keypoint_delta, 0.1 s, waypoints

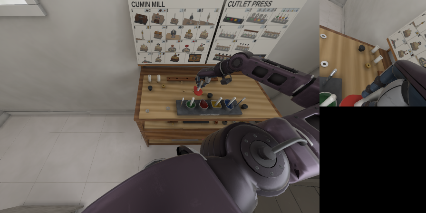R 212 415 399, 0 100 0, -79 0 61, 4, tips 12 28 105, 21 44 106, 5 46 104, -8 35 49, -18 34 45. Base. Head -30 57. Camera 608, 0 84 54, 100 0 0

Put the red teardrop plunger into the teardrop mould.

R544516477496501501504501496t503508498i499495498m500498499r500499501l501500500 B500500500 E499499
